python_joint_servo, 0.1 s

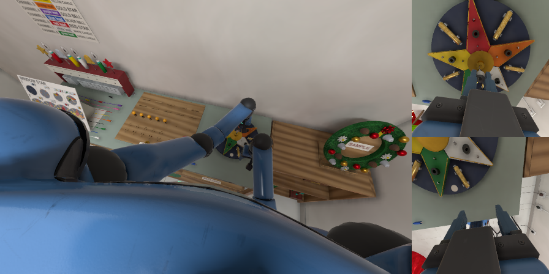R joints -14 -5 115 0 -110 14, 388 -137 127, 0 0 -100, 0 -100 0, 68. L joints -29 37 52 0 -89 29, 577 -57 110, 0 0 -100, 1 -100 0, 19. Torso joints 775. Base. Camera 91 17 881, 44 12 -89, 27 -96 0
right.servo_j([-0.250, -0.081, 2.006, 0.001, -1.926, 0.247])
right.gripper.move(0.068)
left.servo_j([-0.503, 0.652, 0.908, -0.003, -1.562, 0.509])
left.gripper.move(0.019)
torso.move(0.775)
base.move(0.000, 0.000, 0.000)

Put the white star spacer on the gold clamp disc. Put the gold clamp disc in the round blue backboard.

left.servo_j([-0.503, 0.654, 0.893, -0.002, -1.548, 0.509])
left.gripper.move(0.000)
